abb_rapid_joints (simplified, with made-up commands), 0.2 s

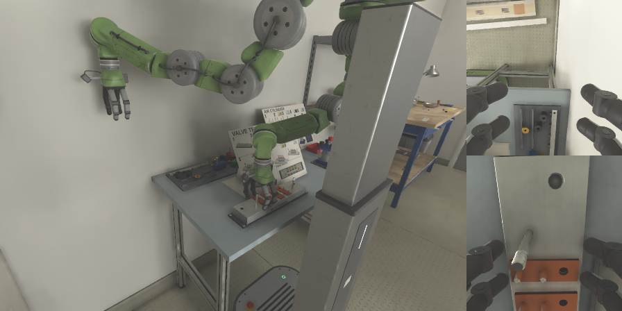R joints -77 -36 76 41 149 99 -133, 159 125 53, 0 -2 -100, 100 -1 0, 73, tips 18 -45 147, 18 45 146, -18 45 147, -18 -45 146. L joints 30 31 57 24 121 147 -90, 559 478 345, 0 0 -100, 100 0 0, 68, tips 19 42 147, 18 -42 146, -18 -42 147, -18 41 146. Torso joints 842. Base. Camera -329 688 551, 69 -60 -40, -64 -77 4
T_ROB_R: MoveAbsJ [-76.6,-35.6,75.9,41.0,149.5,99.0,-133.1], v10, fine, tool0;
T_ROB_R: g_MoveTo 73.4;
T_ROB_R: Set_thumb [18.4,-44.8,146.7];
T_ROB_R: Set_index [18.4,44.6,146.4];
T_ROB_R: Set_middle [-18.4,44.6,146.7];
T_ROB_R: Set_ring [-18.4,-44.9,146.4];
T_ROB_L: MoveAbsJ [30.3,31.2,57.3,23.7,120.8,146.8,-89.6], v10, fine, tool0;
T_ROB_L: g_MoveTo 67.7;
T_ROB_L: Set_thumb [18.5,41.6,146.5];
T_ROB_L: Set_index [18.4,-42.1,146.2];
T_ROB_L: Set_middle [-18.4,-42.3,146.8];
T_ROB_L: Set_ring [-18.4,41.3,146.1];
Set_torso [841.9];
Set_base [0.0,0.0,0.0];

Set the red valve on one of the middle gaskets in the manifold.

T_ROB_R: MoveAbsJ [-76.6,-37.4,78.5,42.1,148.3,101.5,-134.2], v60, fine, tool0;
T_ROB_R: g_MoveTo 66.8;
T_ROB_R: Set_thumb [18.4,-40.3,146.7];
T_ROB_R: Set_index [18.4,38.6,146.4];
T_ROB_R: Set_middle [-18.4,38.6,146.7];
T_ROB_R: Set_ring [-18.4,-38.9,146.4];
T_ROB_L: MoveAbsJ [30.3,31.2,57.4,23.7,120.8,146.8,-89.6], v10, fine, tool0;
T_ROB_L: g_MoveTo 67.6;
T_ROB_L: Set_thumb [18.5,41.2,146.5];
T_ROB_L: Set_index [18.4,-42.3,146.2];
T_ROB_L: Set_middle [-18.4,-41.7,146.4];
T_ROB_L: Set_ring [-18.4,40.8,146.1];
